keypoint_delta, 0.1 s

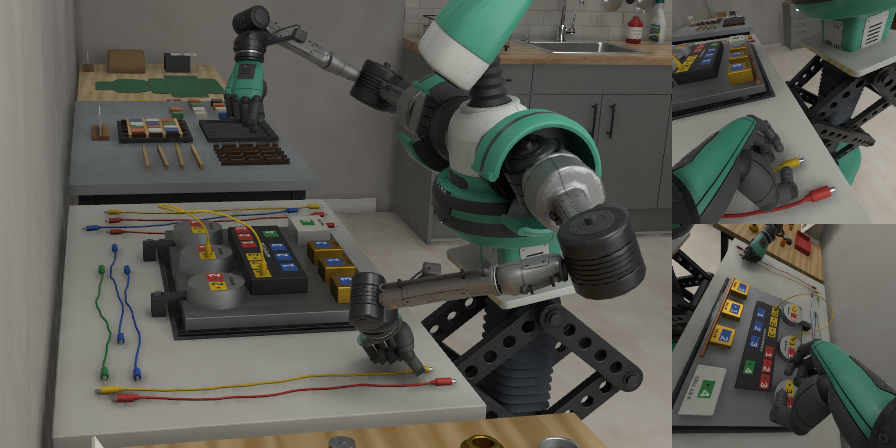R -143 417 2021, 10 98 18, -12 19 -97, 12, tips 17 28 106, 18 66 108, 6 44 74, -10 40 66, -21 39 60. L 151 670 1467, 51 85 13, 23 0 -97, 12, tips 17 -28 107, 17 -66 108, 7 -44 74, -10 -40 66, -21 -39 60. Base. Camera 680, 1 29 96, 100 -4 0

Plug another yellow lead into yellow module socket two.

R500500500500499505499501496t500500500i499500500m500500499r500500500l500500500 L502503500500499507501499498t500500500i500500500m500500500r500500500l499500499 B500500500
